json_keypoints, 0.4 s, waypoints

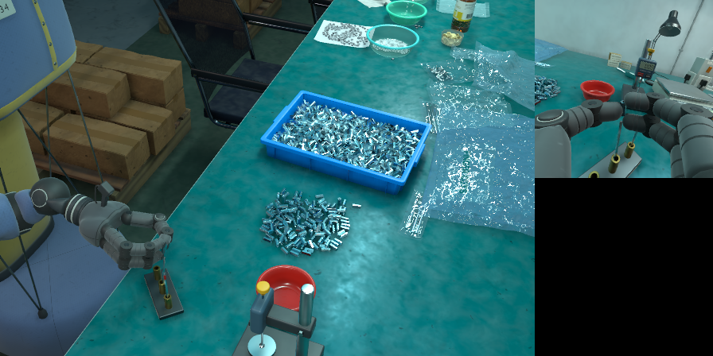R 709 -358 132, 99 -4 -13, -2 -98 17, 0, tips 0 -13 158, 15 9 160, -15 9 160. Camera 1170 -1036 978, -27 72 -64, 93 37 2
{"arm": {"points": [590.5, -352.5, 147.9, 709.5, -347.5, 130.0, 709.1, -367.5, 133.5], "thumb": [0.0, -13.4, 158.2], "index": [15.2, 9.5, 159.9], "middle": [-15.2, 9.4, 159.8]}}

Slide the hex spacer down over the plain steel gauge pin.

{"arm": {"points": [590.2, -352.7, 139.9, 709.2, -347.9, 121.8, 708.8, -367.6, 125.3], "thumb": [0.0, -12.6, 157.5], "index": [15.2, 8.4, 159.1], "middle": [-15.2, 8.6, 158.8]}}
